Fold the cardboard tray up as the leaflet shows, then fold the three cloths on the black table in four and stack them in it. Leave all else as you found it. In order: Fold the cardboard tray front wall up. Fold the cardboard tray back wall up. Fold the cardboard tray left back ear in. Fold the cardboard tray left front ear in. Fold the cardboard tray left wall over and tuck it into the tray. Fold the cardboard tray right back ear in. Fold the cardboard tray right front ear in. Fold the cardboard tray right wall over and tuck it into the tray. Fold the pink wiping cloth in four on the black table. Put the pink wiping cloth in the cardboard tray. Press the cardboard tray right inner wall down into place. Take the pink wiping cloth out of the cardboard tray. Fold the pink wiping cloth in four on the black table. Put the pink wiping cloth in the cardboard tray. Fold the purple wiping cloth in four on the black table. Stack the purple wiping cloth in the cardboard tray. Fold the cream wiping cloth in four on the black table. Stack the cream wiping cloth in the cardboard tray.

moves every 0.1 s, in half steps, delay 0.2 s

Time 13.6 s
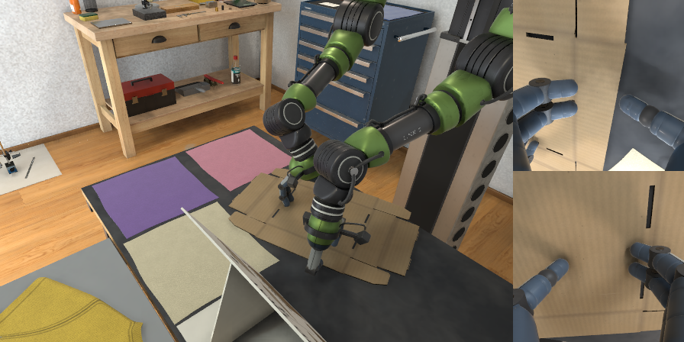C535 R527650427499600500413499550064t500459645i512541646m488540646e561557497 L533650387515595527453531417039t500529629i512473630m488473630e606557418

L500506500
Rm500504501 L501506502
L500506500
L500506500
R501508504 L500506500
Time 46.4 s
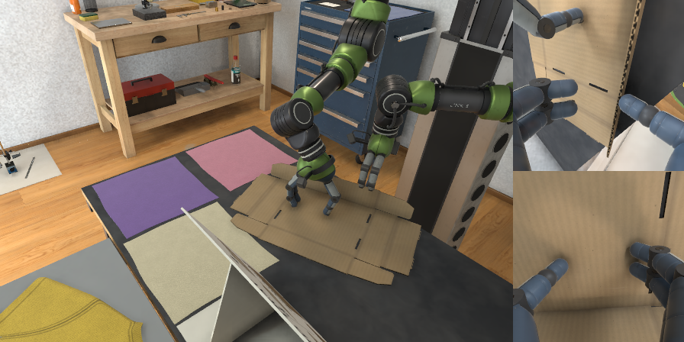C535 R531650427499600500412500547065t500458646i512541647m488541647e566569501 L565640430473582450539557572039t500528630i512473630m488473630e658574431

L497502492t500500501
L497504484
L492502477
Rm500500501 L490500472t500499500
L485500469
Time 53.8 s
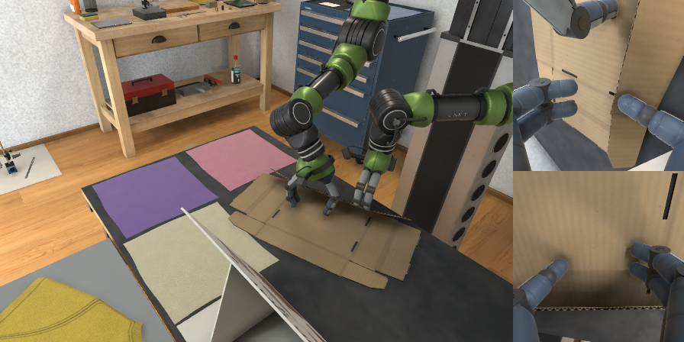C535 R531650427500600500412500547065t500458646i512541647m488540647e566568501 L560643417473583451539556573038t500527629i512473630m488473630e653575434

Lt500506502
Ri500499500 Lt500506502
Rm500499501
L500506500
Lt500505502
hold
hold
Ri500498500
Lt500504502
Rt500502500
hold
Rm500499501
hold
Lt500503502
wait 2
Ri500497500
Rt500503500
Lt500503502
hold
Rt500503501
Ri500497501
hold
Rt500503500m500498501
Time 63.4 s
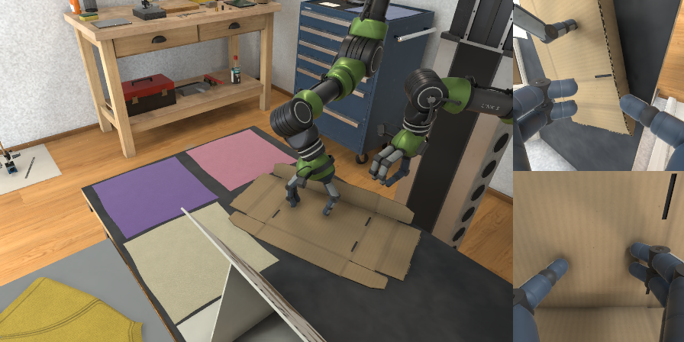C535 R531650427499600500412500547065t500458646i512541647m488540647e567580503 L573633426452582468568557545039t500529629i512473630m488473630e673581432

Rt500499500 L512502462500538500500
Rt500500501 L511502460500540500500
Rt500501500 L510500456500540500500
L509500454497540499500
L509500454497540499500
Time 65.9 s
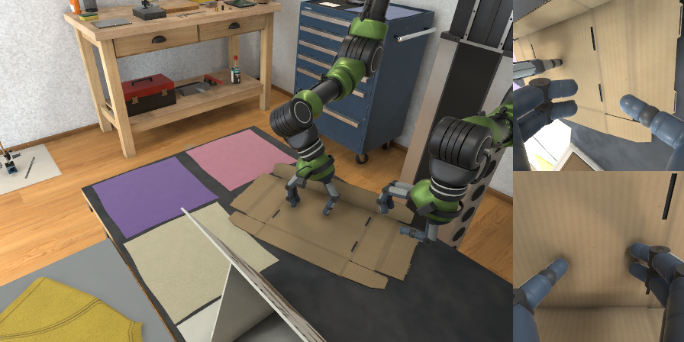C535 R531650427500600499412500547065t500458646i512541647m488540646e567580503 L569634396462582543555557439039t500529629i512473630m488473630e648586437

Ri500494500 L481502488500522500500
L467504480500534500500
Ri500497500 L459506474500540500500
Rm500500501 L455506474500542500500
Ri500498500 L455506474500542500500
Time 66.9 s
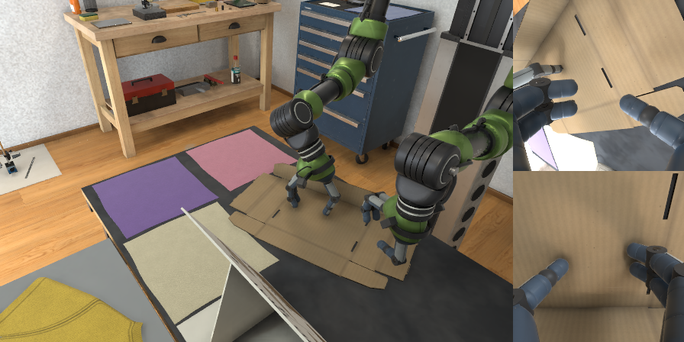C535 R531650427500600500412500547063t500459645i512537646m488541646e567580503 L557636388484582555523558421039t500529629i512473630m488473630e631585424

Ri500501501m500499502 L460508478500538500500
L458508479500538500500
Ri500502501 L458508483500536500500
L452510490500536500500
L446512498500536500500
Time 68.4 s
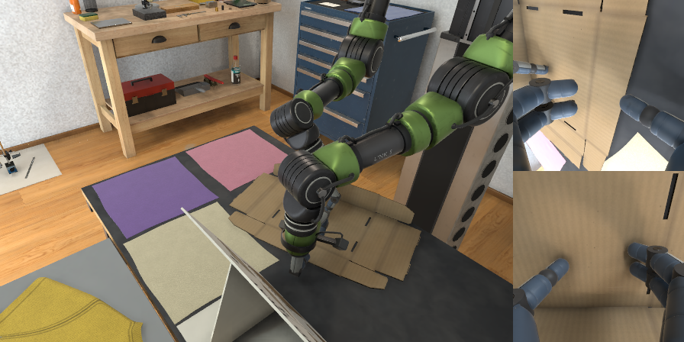C535 R531650427499600500412499547063t500459645i512538647m488541647e568580503 L525646389530581551459559430039t500529629i512473630m488473630e591566408

R505528509
hold
hold
hold
Ri500503501
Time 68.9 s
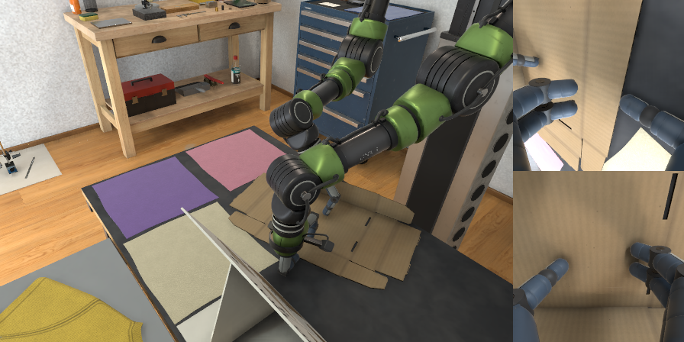C535 R531650427500600500412500547065t500459646i512541646m488540646e568580503 L522649391531581550458559431039t500529629i512473630m488473630e585561408

L500504500
L500506500
Ri500502501 L500508500
L500506500
L501508502
L501508502
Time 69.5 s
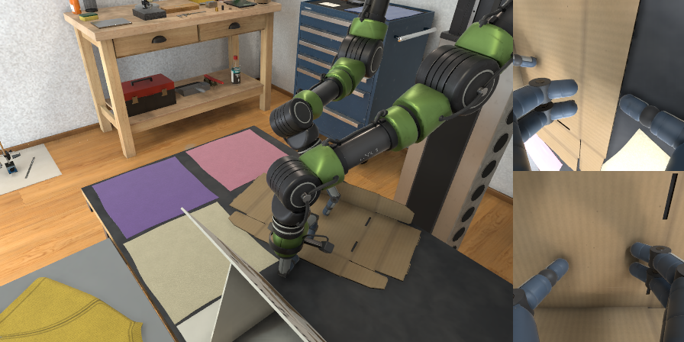C535 R531650427500600500412500547065t500459646i512541646m488540646e568580503 L522650391531581550458559431039t500529629i512473630m488473630e584560407

Ri500501501 L501508502
Rm500497502 L503508501
L501500502t500502501
Lt500503502
Ri500500501 Lt500504502
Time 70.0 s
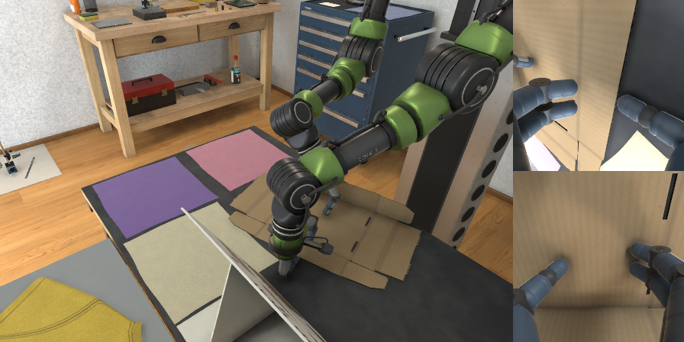C535 R531650427499600500412500547065t500459646i512541647m488540647e568580503 L521651391530581550458558431037t500527628i512473630m488473630e583559407

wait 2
Lt500504501
Rm500497501 L503502501t500504502
Rt500501500 L505502507
Ri500499500 L508502510502502499500
L508502512
L508504512
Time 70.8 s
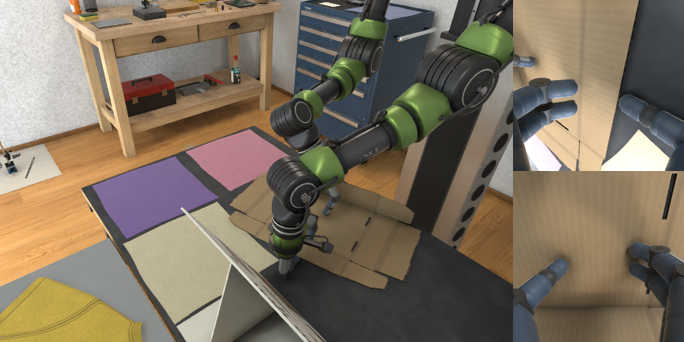C535 R531650427499600500412499547065t500459646i512541647m488540647e568580503 L521651391530581550458558431039t500529629i512473630m488473630e584560407

L508504512
L508504512
L508502512
Ri500499500 L508500512501500497500t500502501
L508498512
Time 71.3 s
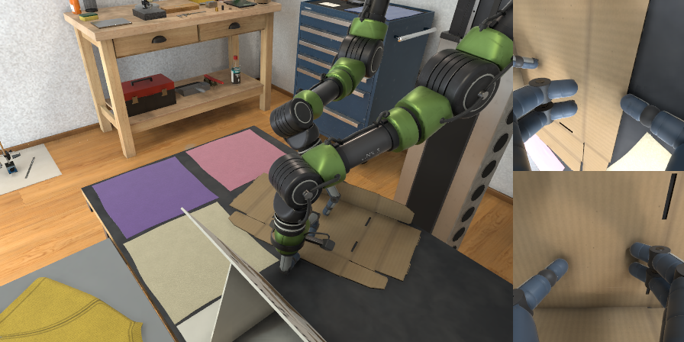C535 R531650427499600500412499547065t500458645i512541647m488540646e568580503 L522650393531581550457558431040t500530630i512473630m488473630e587563409

Ri500498500 L508498512t500499500
L508496510
Rt500502501 L507492508t500496499
L507490508t500494499
Ri500498501 L507488508t500492499
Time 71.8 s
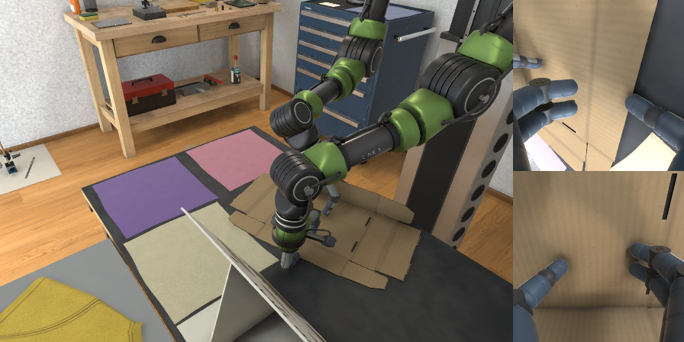C535 R531650427499600500412499547065t500458645i512541646m488540646e568580503 L523649394531581549457558431045t500535631i512473630m488473630e588565410

Rm500498502 Lt500491498
Lt500490498
Rt500503500m500498501 Lt500488497
Lt500487497
R506526506i500497500m500498501 Lt500487496
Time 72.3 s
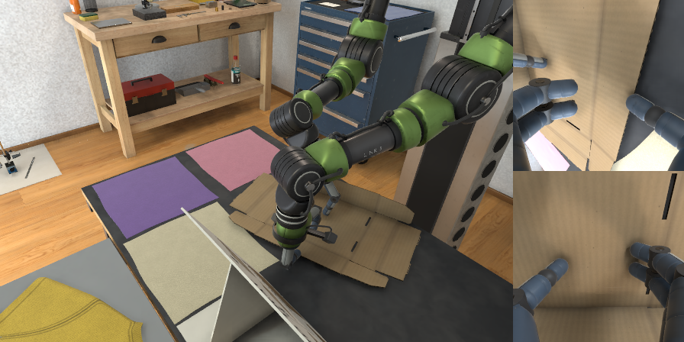C535 R531650427500600500411500547065t500458646i512541647m488540647e568580503 L523647394531581549457558431046t500535631i512473630m488473630e590566411

Lt500486496
hold
Lt500486496
Ri500496501
hold
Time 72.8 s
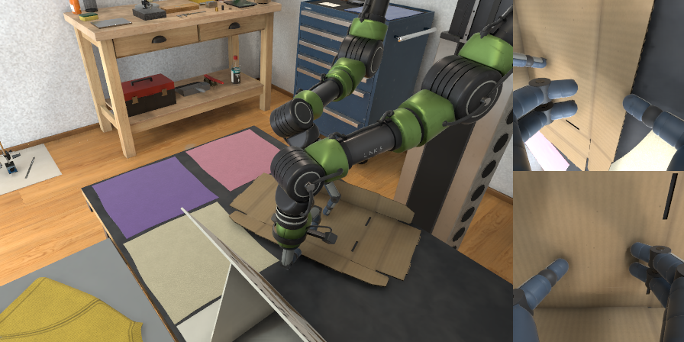C535 R531650427499600500411499546065t500459645i512541646m488540646e568581503 L523647394531581549457558431042t500532630i512473630m488473630e590566411

Ri500495501 Lt500487495
Rt500502501
L507502513
L507500514
L508496516t500488497
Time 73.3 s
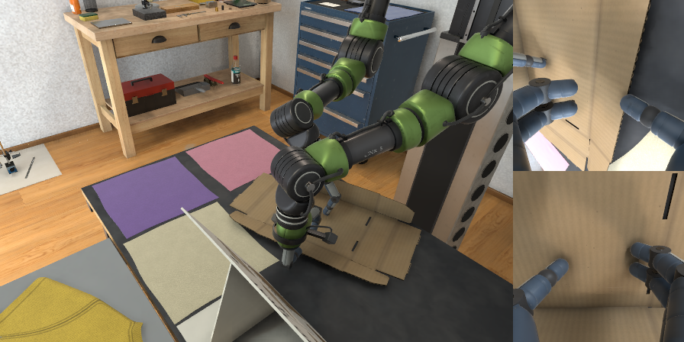C535 R531650427499600500411499546065t500459645i512541647m488540646e568581503 L523647394531581549457558431039t500529629i512473630m488473630e590566411

Ri500494500 L510492516t500489497
L510488517
L510488517
L511488519t500491498
L507486514t500500501
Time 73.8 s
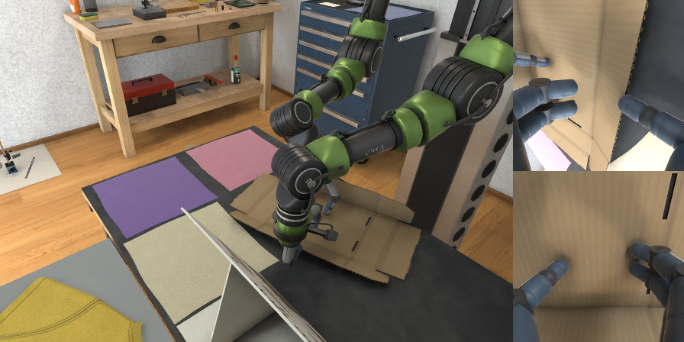C535 R531650427500600500411500546065t500459646i512541647m488540646e568581503 L523645394530582549457558430038t500527628i512473630m488473630e591567411

L505482507t500508503
L502484506t500509503
Rt500503500 L505486507
Ri500494500 L505488509
L507492508t500502500
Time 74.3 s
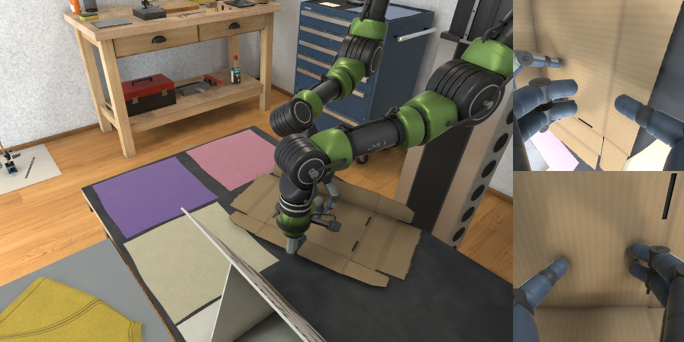C535 R531650427500600500411500546065t500459646i512540646m488540646e568580503 L525642397531581550458559431036t500526629i512473630m488473630e593569413

L504496505
Ri500494501
hold
hold
L496502489
L494504479
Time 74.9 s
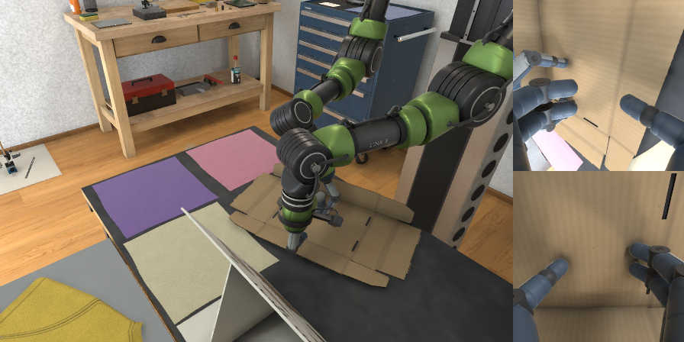C535 R531650427499600500411500546064t500459645i512540647m488540646e568580503 L526640399531581550458559431039t500529629i512473630m488473630e595570414

Ri500493500 L492506473
Rt500504500 L494510472
L498514471
L502516470
L504522471
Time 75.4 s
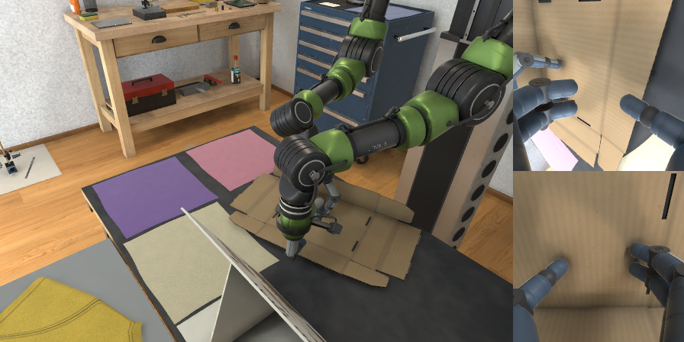C535 R531650427499600500411499546064t500459645i512540647m488540647e568580503 L525642394532581550458559431039t500529629i512473630m488473630e592568412

L506524475
L506526481
L508528487
L508528493
L508526499
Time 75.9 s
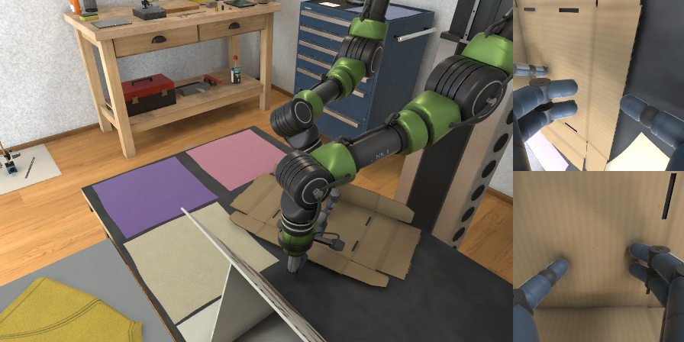C535 R531650427499600500411499546064t500459645i512540647m488540647e568580503 L526646389532580550458559432039t500529629i512473630m488473630e590565408

L505518502
Rm500499501
hold
hold
Rt500504501 L503502503
L505502507
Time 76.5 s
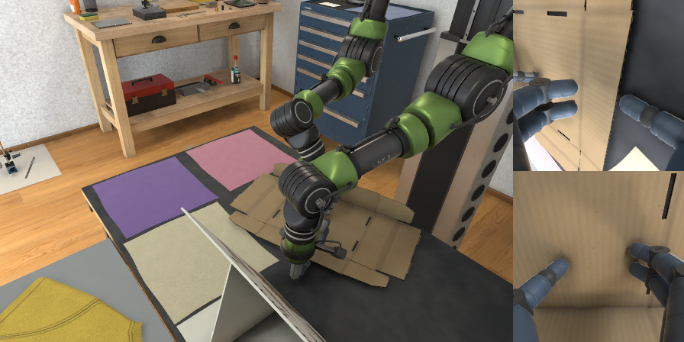C535 R531650427499600500411499546064t500459645i512540647m488540646e568580503 L527650388531581550458559431039t500529629i512473630m488473630e590565407

L505502509
L508502510
L508500510t500501501
Rt500504500 L508498510
Ri500492500 L506496511502500499500
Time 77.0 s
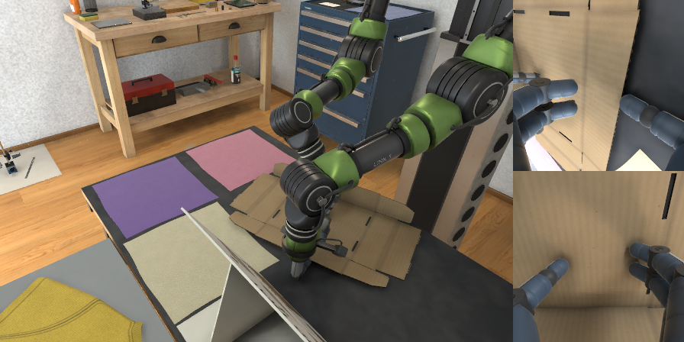C535 R531650427500600500411500546064t500459646i512540647m488540646e568580503 L528651390531581550458559431039t500529629i512473630m488473630e591566409

L508496510505500496500
L508494510507500495500t500498500
L505492509510500492500t500496500
L505490509512500492500
L505488507516500490500t500494499
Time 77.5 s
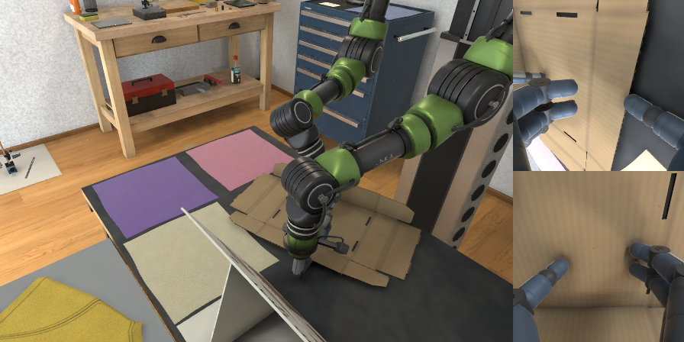C535 R531650427500600500411500546064t500459646i512540647m488540646e568580503 L529649391532580551458560432043t500533630i512473630m488473630e592567409

Rm500499502 L507486508514500491500t500493499
L505486509514500491500t500492498
L506486511511500494500t500492498
L506486511509500495500t500491498
Rt500504500 L508490512
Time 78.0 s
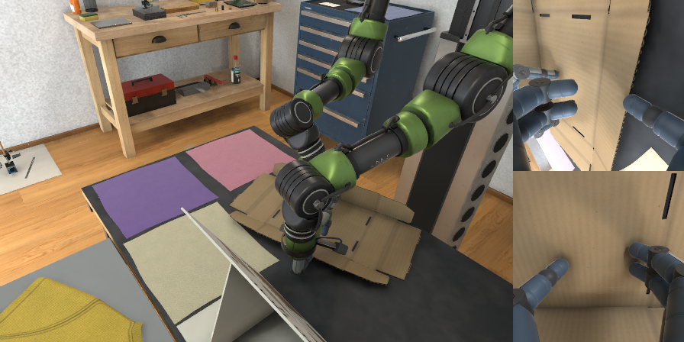C535 R531650427499600500411500546063t500459646i512539647m488540647e568581503 L529646391536573558462568438042t500532630i512473630m488473630e588563406

Ri500495500m500499501 Lt500492499
Lt500492499
Ri500496500 L505502509
Lt500492498
Ri500497500m500498501
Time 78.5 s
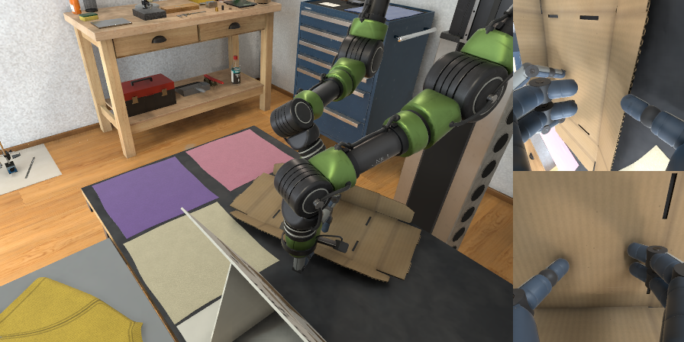C535 R531650427499600500411499546063t500459645i512538647m488540647e568581503 L529644391537572559462570439040t500530630i512473630m488473630e588562405

Rt500503500
L508496512
L509492514
Ri500498500 L510488517t500493499
R505526507 L510486517
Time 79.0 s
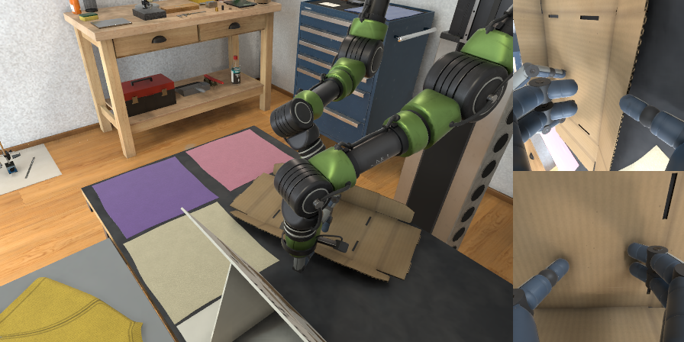C535 R531650427500600500411500546063t500459645i512538646m488540646e568581503 L529643391537572559462570439039t500529629i512473630m488473630e588562405

Ri500499501 L511486519
L511488519
Rt500502501 L511488519t500496499
Ri500500501 L511490519
Rm500497502 L511490519t500498500
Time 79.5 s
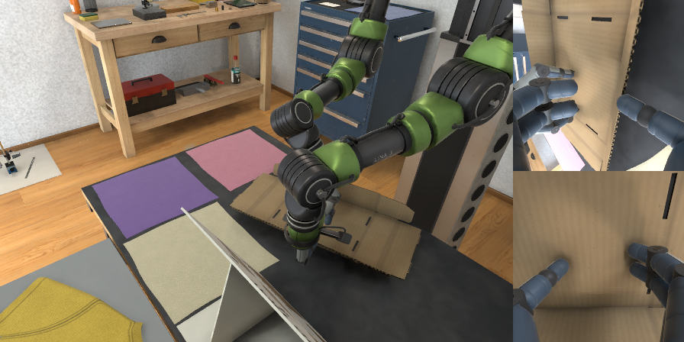C535 R531650427499600500411499546063t500459645i512538646m488541646e568581503 L531640394537572559462570439036t500526629i512473630m488473630e591566408

Ri500501501 L511490519t500499500
L511490519
Ri500502501 L510492517t500499500
L509496514t500499500
L505498509t500499500
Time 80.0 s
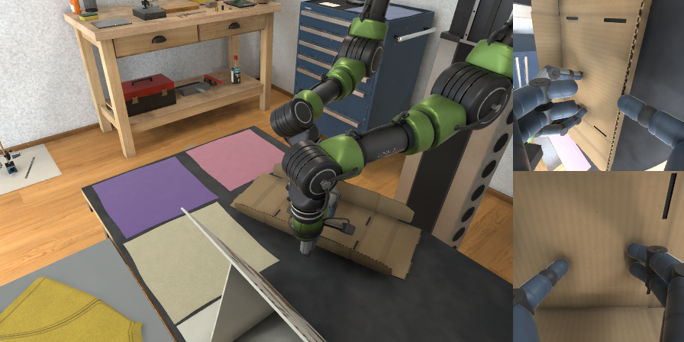C535 R531650427499600500411500546063t500459646i512538647m488540647e568580503 L532638397537571560463570439037t500527629i512473630m488473630e595569410

Ri500503500 Lt500500499
Rt500501500
hold
Ri500504500 Lt500499500
Ri500504501
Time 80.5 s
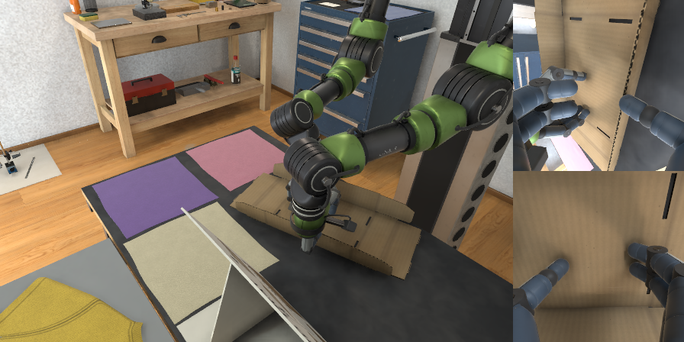C535 R531650427499600500411500546063t500459646i512538646m488540647e568580503 L533637398537571560463570440039t500529629i512473630m488473630e596570411

Lt500499501
Rm500497501 L504504505500500500500
Rt500501501 L507506508498500501500
L515510514496500501500
L521512516496500501500
L528514518494500502500t500501501
L528512520493500505500
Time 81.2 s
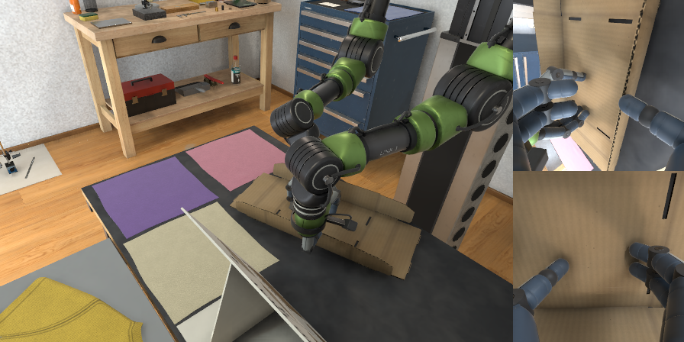C535 R531650427499600500411500546064t500459646i512540647m488540647e568580503 L534638398537572559462569439038t500528629i512473630m488473630e597571412

L530510519493500505500
L529508522495500504500
L528508520496500501500
L524510521496500501500
L522512520496500501500
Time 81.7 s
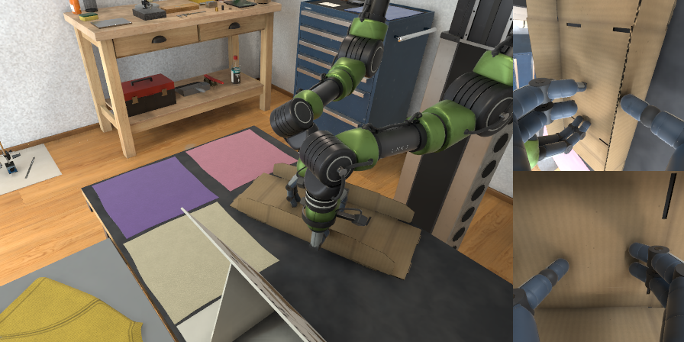C535 R531650427500600500411500546064t500459646i512540647m488540647e568580503 L539640402534577555460564435041t500530630i512473630m488473630e606576417

Ri500504500 L519512519496500501500
Rt500501500 L514512516t500498499
Rt500501500 L512512515t500497499
Rt500500501
Rt500500501
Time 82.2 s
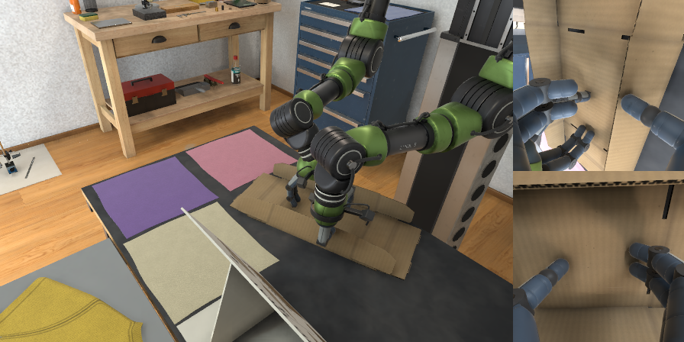C535 R531650427500600500411500546064t500459646i512540646m488540646e568580503 L543641405532579552458561433041t500530630i512473630m488473630e611579420

Ri500503501
Ri500503501m500496501
hold
Rt500499500
Lt500498501
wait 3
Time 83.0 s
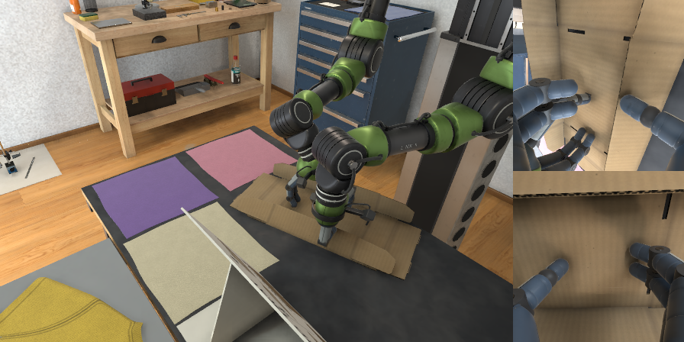C535 R531650427500600500411500546064t500459645i512540646m488540646e568580503 L543642406532579552459561433040t500529629i512473630m488473630e612580421

hold
hold
Rm500496502
hold
hold
hold
Rm500497502
hold
hold
hold
hold
hold
Ri500503501
hold
Rm500497501
Rt500500501
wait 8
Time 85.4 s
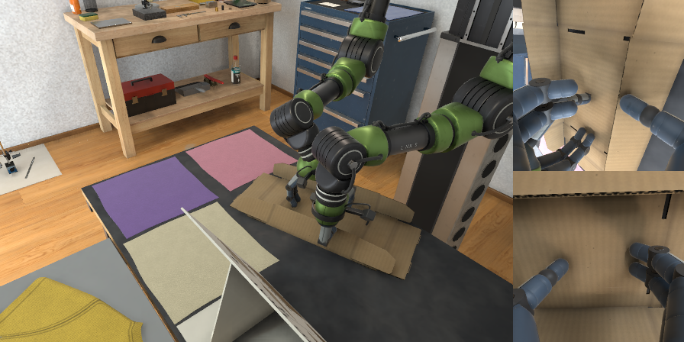C535 R531650427499600500411499546064t500459645i512540647m488540647e568580503 L543642406532579552459561432039t500529629i512473630m488473630e612580421

hold
hold
hold
hold
hold
hold
Lt500498500
hold
hold
Rt500499500
hold
hold
Rm500498501
hold
hold
hold
hold
Rt500499501
hold
hold
hold
Ri500503500
hold
hold
Rm500498501
hold
hold
Ri500503501
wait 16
Ri500503502m500498502
hold
hold
Rt500499500i500503501
hold
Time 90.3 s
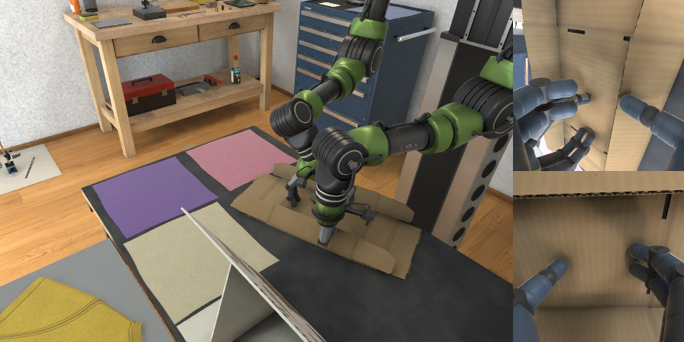C535 R531650427499600500411500546064t500459646i512540647m488540647e568580503 L543642406532579552459561432039t500529629i512473630m488473630e612580421

hold
hold
hold
Rm500499501
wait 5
Ri500503500
Rm500499500
hold
hold
Rt500498501
hold
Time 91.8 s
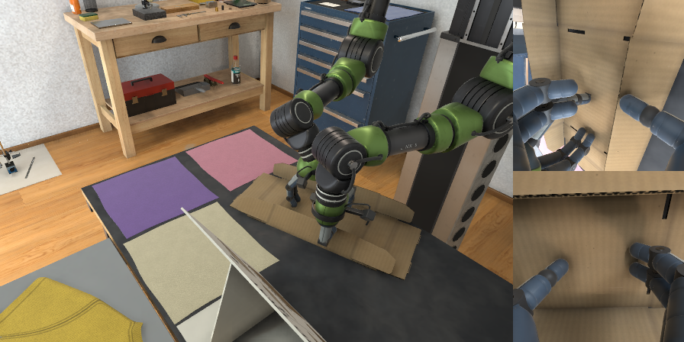C535 R531650427499600500411500546064t500459645i512540646m488540646e568580503 L543642406532579552459561433039t500529629i512473630m488473630e612580421

Ri500502501
hold
Rm500498502
hold
hold
hold
hold
Rt500499501i500503501m500499502
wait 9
Ri500502501
hold
hold
hold
Rt500498500 Lt500499501
hold
hold
hold
hold
Lt500499500
hold
hold
hold
Rm500500501
hold
hold
hold
hold
hold
Rt500499501
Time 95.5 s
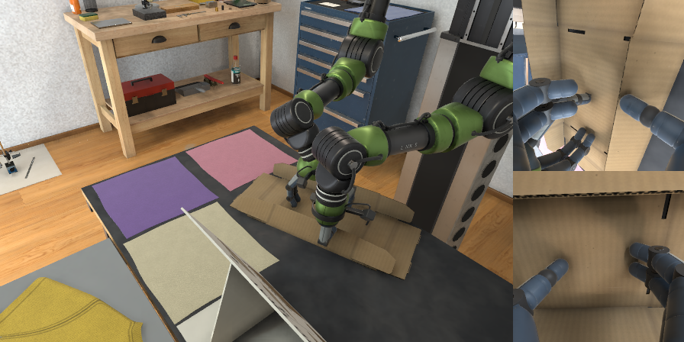C535 R531650427499600500411499546064t500459645i512540647m488540647e568580503 L543642406532579552459561433039t500529629i512473630m488473630e612580421

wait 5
Rt500498501
hold
hold
hold
Lt500498501
hold
Rt500498500 L503502501
L501500497502498499500
L496496489
L491492482t500499500
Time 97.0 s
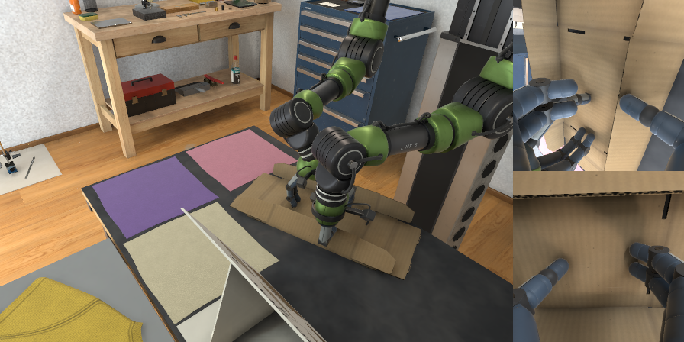C535 R531650427500600500411500546064t500459646i512540647m488540647e568580503 L543642406532579552459561433039t500529630i512473630m488473630e612580421

L484490472
L480494467t500501500
L481500464t500502500
L487504464t500502500
L500508464500494500500t500502500
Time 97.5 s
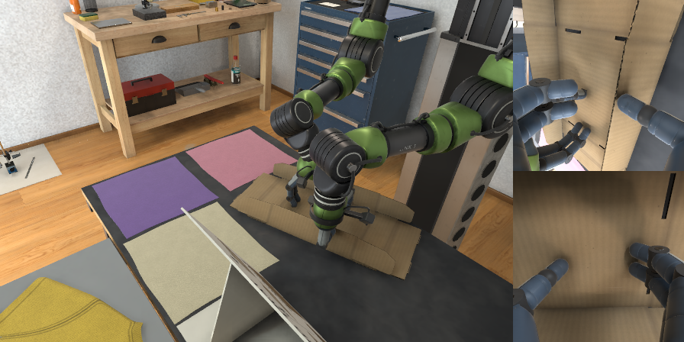C535 R531650427499600500411500546064t500459645i512540647m488540646e568580503 L541641401532579553459562433037t500527630i512473630m488473630e609578418

L513508464498488501500
L523510464496484501500
L528508465496482501500
Rm500501501 L532508463498482501500
Ri500503500 L533506463498480501500
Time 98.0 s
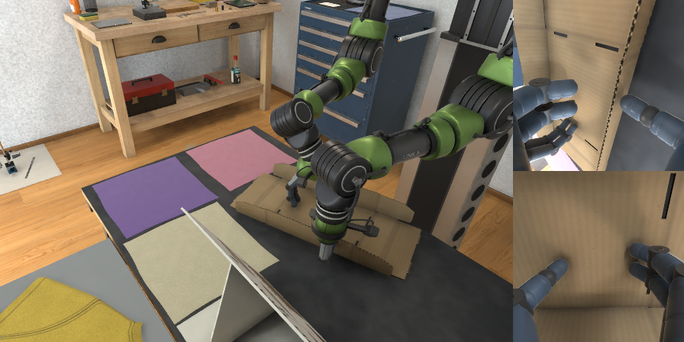C535 R531650427499600500411499546064t500459645i512540647m488540646e568580503 L541642394529579554463561430040t500529630i512473630m488473630e608577415

L538506465498478501500
L542504468498478501500
L544502474498480501500
L545502478497480499500
Ri500502501 L544502480497482499500
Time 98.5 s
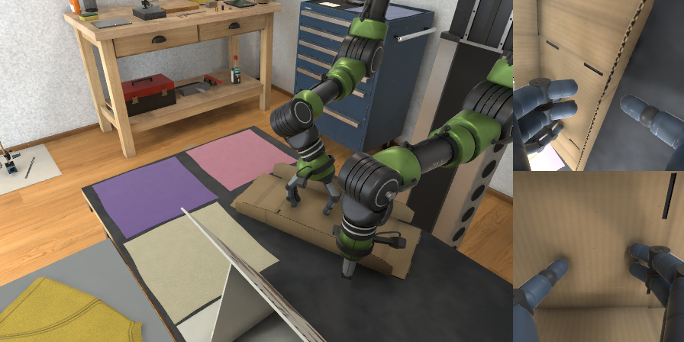C535 R531650427500600500411500547064t500459645i512540646m488540646e568580503 L549643386520580557474560424040t500530630i512473630m488473630e614579414

L543502483497482499500
L530500489500488500500
hold
hold
Rm500500502
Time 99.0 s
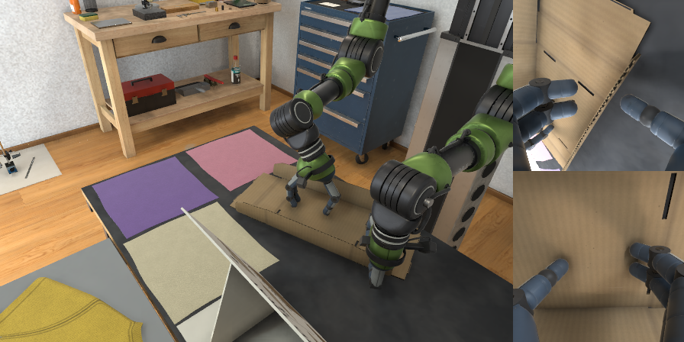C535 R531650427500600500411500547064t500459645i512540646m488540646e568580503 L558644382512581558484559421040t500530630i512473630m488473630e622582416

Rt500498501
L501500502500498500500
Ri500502501 L505502507500486500500
L510504516500472500500
L512504523500462500500
L510502528500458500500
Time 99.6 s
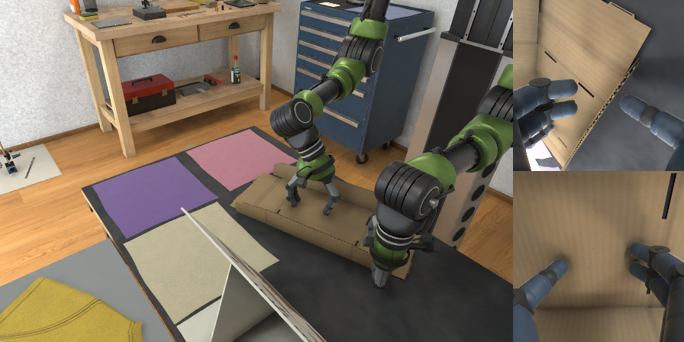C535 R531650427500600500411500547064t500459646i512540646m488540646e568580503 L558643382510581558486559421040t500530630i512473630m488473630e622582417

L510500533500458500500
Ri500502501 L507500538500458500500t500499500
L504500541500458500500
L498500543500458500500
L492500543500458500500
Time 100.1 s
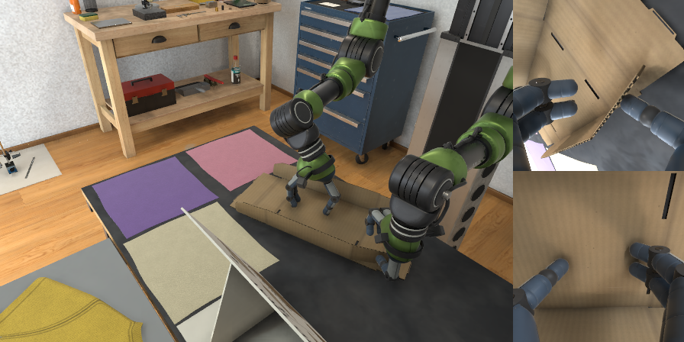C535 R531650427500600500411500547064t500459646i512540647m488540647e568580503 L560644388492581558510559420040t500530630i512473630m488473630e630584423

L486502543500458500500t500500499
L481502543502458499500
L476502540502458499500
L468500535502458499500
Rt500498500 L465500532500458500500
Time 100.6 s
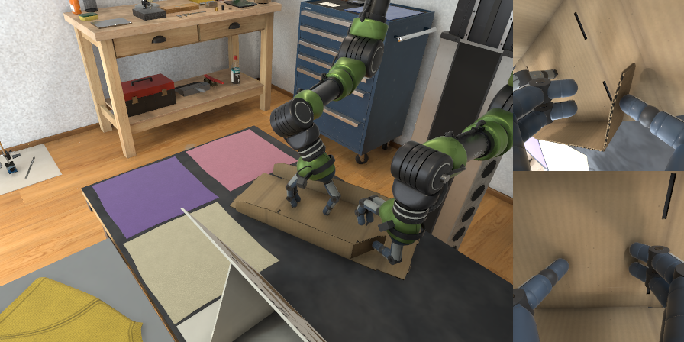C535 R531650427499600500411500547064t500459646i512540647m488540647e568580503 L558644397475581553535558427039t500529629i512473630m488473630e637586429

L461500527500458500500
L457500522500458500500
L456500514500458500500t500499501
L457500509500458500500
L461502503500458500500
